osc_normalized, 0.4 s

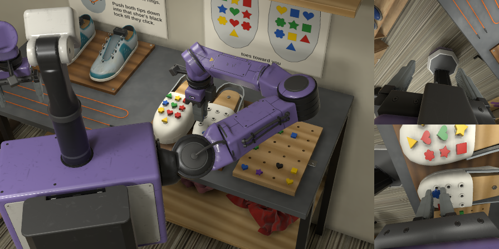R 429 -319 106, 0 -1 -100, 83 -56 0, 18. L 439 176 246, 0 0 -100, 0 -100 0, 94. Base. Camera -782 -146 1263, 71 -8 -70, -15 -99 -4

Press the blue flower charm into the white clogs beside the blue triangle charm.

[-0.003, 0.002, -0.005, 0.000, 0.000, 0.000, 1.00, 0.000, 0.000, 0.000, 0.000, 0.000, 0.000, -1.00, 0.000, 0.000, 0.000]
